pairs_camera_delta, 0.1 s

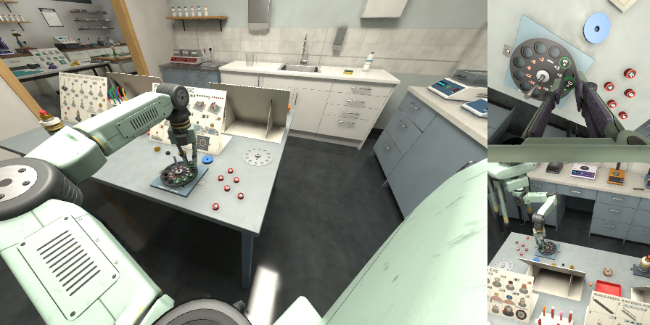R -210 -9 641, 0 77 64, 99 -11 13, 22. Base. Head -34 40. Camera 492, 0 -76 -64

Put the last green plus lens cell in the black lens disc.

position x=-1 y=+1 z=+2 rotation rx=+0.1 ry=-0.2 rz=+0.0 grip=-22 | base forward=+0 left=+0 turn_left=+0.0
